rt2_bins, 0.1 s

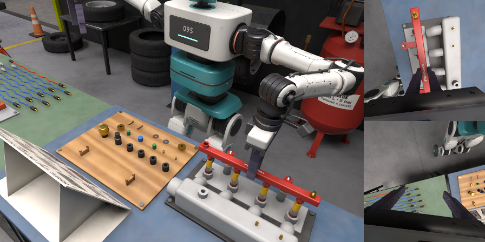R 350 -460 308, 0 0 -100, 26 97 0, 128. L 392 471 125, 0 0 -100, 99 14 0, 22. Base. Camera 897 636 651, -61 -53 -60, -67 74 4

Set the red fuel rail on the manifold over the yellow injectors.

0 128 128 128 128 128 128 0 128 128 126 128 128 128 255 128 128 128
